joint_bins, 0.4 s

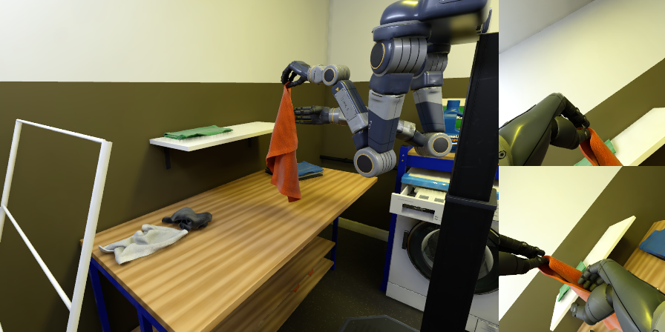R joints 39 -12 -82 110 -72 -33 145, 466 58 1265, 68 73 0, 73 -68 0, 35, tips 15 22 124, 21 72 125, 4 72 125, -12 73 121, -28 75 110. L joints -45 16 24 131 -9 -50 -1, 500 56 1380, 82 -21 -53, -51 13 -85, 0, tips 14 -36 125, 21 -52 126, 4 -50 126, -13 -47 122, -28 -49 109. Torso joints 811. Base. Camera -107 998 1354, 64 -72 -28, -75 -66 -3

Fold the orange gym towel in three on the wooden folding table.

128 128 128 128 128 128 128 96 128 128 128 128 128 128 128 128 128 128 128 128 128 128 128 128 128 128 128 128 128 128 0 128 128 128 128 128 128 128 128 128 128 128 128 128 128 128 128 128 128 128
